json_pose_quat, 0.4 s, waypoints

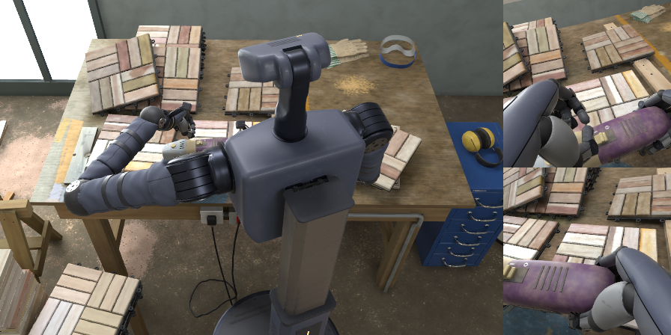R 462 20 146, 18 66 -73, 91 -39 -13, 38, tips 13 13 127, 19 74 126, 3 59 126, -12 58 122, -27 61 109. L 496 120 242, -15 -45 -88, -95 31 0, 0, tips 18 -37 106, 19 -56 108, 6 -44 74, -10 -40 66, -21 -39 60. Base. Camera -649 366 1380, 62 -24 -75, -36 -93 1
{"right": {"position": [0.462, 0.020, 0.146], "rotation": [0.248, -0.790, -0.491, -0.270], "gripper": 0.038, "thumb": [0.013, 0.013, 0.127], "index": [0.019, 0.074, 0.126], "middle": [0.003, 0.059, 0.126], "ring": [-0.012, 0.058, 0.122], "little": [-0.027, 0.061, 0.109]}, "left": {"position": [0.496, 0.120, 0.242], "rotation": [0.197, 0.570, -0.785, 0.143], "gripper": 0.000, "thumb": [0.018, -0.037, 0.106], "index": [0.019, -0.056, 0.108], "middle": [0.006, -0.044, 0.074], "ring": [-0.010, -0.040, 0.066], "little": [-0.021, -0.039, 0.060]}, "base": [0.000, 0.000, 0.000]}

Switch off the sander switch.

{"right": {"position": [0.461, 0.020, 0.151], "rotation": [0.260, -0.783, -0.488, -0.285], "gripper": 0.023, "thumb": [0.019, 0.034, 0.126], "index": [0.020, 0.053, 0.121], "middle": [0.004, 0.047, 0.121], "little": [-0.028, 0.061, 0.109]}, "left": {"position": [0.495, 0.119, 0.243], "rotation": [0.196, 0.570, -0.785, 0.143], "thumb": [0.018, -0.037, 0.107], "index": [0.019, -0.056, 0.107], "middle": [0.006, -0.044, 0.075]}}
